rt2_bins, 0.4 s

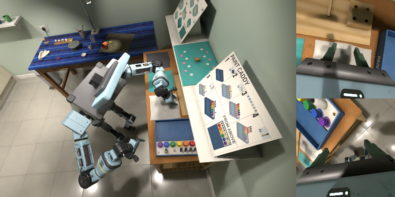R 481 -188 112, 22 36 -91, -9 -92 -38, 110. L 565 283 73, 49 29 -82, 47 -88 -3, 55. Base. Camera 753 -319 1127, -33 43 -84, 89 45 -12

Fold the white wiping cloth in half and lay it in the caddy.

0 132 201 139 111 103 164 0 128 128 128 128 128 128 128 128 128 128
